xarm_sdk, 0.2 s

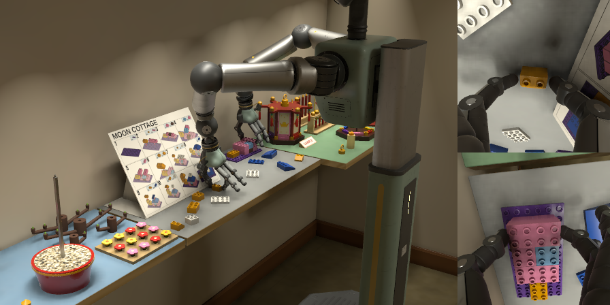R 595 -187 833, -2 -17 -98, -100 2 2, 56, tips 0 -37 145, 23 78 145, 0 37 146, -23 78 145. L 441 261 800, -6 -18 -98, 100 4 -6, 37, tips 0 28 145, 23 -102 129, 0 -27 146, -23 -103 129. Base. Camera -749 1889 1603, 54 -78 -32, -82 -57 0
right.set_servo_cartesian([595.0, -186.7, 833.3, 178.9, -10.0, -90.9])
right.set_gripper_position(379)
right.move_thumb(0.0, -37.4, 144.6)
right.move_index(23.0, 78.2, 144.9)
right.move_middle(0.0, 36.6, 146.2)
right.move_ring(-23.0, 77.6, 144.8)
left.set_servo_cartesian([441.5, 261.0, 800.4, -176.2, 10.0, 93.1])
left.set_gripper_position(253)
left.move_thumb(0.0, 28.3, 144.8)
left.move_index(23.0, -102.5, 128.9)
left.move_middle(0.0, -26.8, 146.5)
left.move_ring(-23.0, -102.7, 129.0)
base.move(0.0, 0.0, 0.0)

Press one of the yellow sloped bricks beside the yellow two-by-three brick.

right.set_servo_cartesian([595.1, -185.6, 828.2, 178.9, -10.0, -90.9])
right.set_gripper_position(281)
right.move_thumb(0.0, -1.4, 132.0)
right.move_index(23.0, 78.3, 144.8)
right.move_middle(0.0, -15.7, 122.3)
right.move_ring(-23.0, 78.1, 144.7)
left.set_servo_cartesian([441.8, 261.0, 801.1, -176.3, 10.0, 93.1])
left.set_gripper_position(254)
left.move_thumb(0.0, 28.2, 144.8)
left.move_index(23.0, -102.5, 128.8)
left.move_middle(0.0, -26.7, 146.5)
left.move_ring(-23.0, -103.5, 128.6)
base.move(0.2, -0.1, 0.0)
